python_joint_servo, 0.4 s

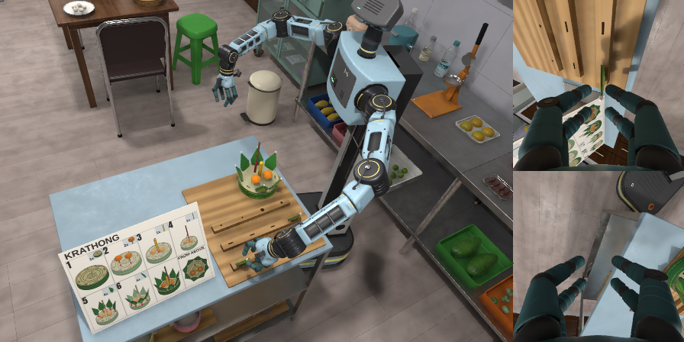R joints 70 55 -84 89 -95 72 87, 517 -261 952, 5 17 -98, -59 80 11, 36, tips 19 -26 131, 19 26 131, -19 26 131, -19 -26 131. L joints 78 70 -110 54 -41 51 73, 527 526 931, 39 -32 -86, -25 86 -43, 18, tips 19 17 131, 19 -17 131, -19 -17 131, -19 17 131. Torso joints 800. Base. Camera 749 1115 2076, -20 -63 -75, -98 18 11
right.servo_j([1.223, 0.957, -1.459, 1.549, -1.651, 1.259, 1.513])
right.gripper.move(0.036)
right.move_thumb(0.019, -0.026, 0.131)
right.move_index(0.019, 0.026, 0.131)
right.move_middle(-0.019, 0.026, 0.131)
right.move_ring(-0.019, -0.026, 0.131)
left.servo_j([1.367, 1.213, -1.916, 0.947, -0.714, 0.882, 1.274])
left.gripper.move(0.018)
left.move_thumb(0.019, 0.017, 0.131)
left.move_index(0.019, -0.017, 0.131)
left.move_middle(-0.019, -0.017, 0.131)
left.move_ring(-0.019, 0.017, 0.131)
torso.move(0.800)
base.move(0.000, 0.000, 0.000)

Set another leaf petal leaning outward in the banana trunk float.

right.move_middle(-0.019, 0.025, 0.131)
right.move_ring(-0.019, -0.025, 0.131)
left.servo_j([1.327, 1.172, -1.909, 0.885, -0.683, 0.863, 1.256])
left.move_middle(-0.019, -0.018, 0.131)
left.move_ring(-0.019, 0.018, 0.131)
